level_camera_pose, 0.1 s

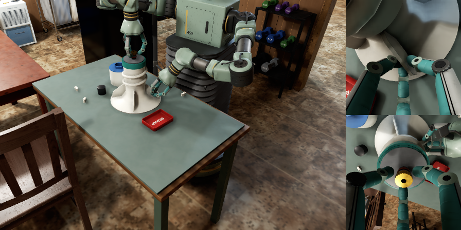R -158 536 1159, 0 100 0, 67 0 -74, 37, tips 0 -26 146, 23 13 146, -23 13 146. L -66 747 1153, -58 82 -1, -2 0 100, 0, tips 0 14 145, 5 -2 145, -4 -2 145. Base. Camera 1550, 2 61 80, 100 -3 0
R461634540500600500567500426037t500500500i500500500m500500500 L484687538442582499498500600000t500500500i500500500m500500500 B500500500

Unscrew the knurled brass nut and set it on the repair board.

R461634540500600501513501401029t500503500i496498500m504498500 L484688538443582499498500600049t500467475i462521457m538522455
